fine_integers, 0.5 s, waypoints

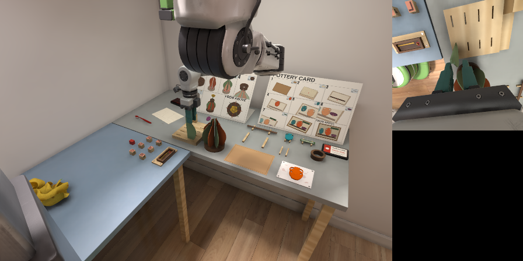R 599 375 941, 0 0 -100, 97 23 0, 23. Base. Camera 10 -271 1452, 58 60 -55, 71 -71 -4
59866,37513,94084,-19435,-24680,1,2288,0,0,0

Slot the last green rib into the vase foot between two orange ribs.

59906,37556,92371,-19455,-24651,-50,0,19,3,0
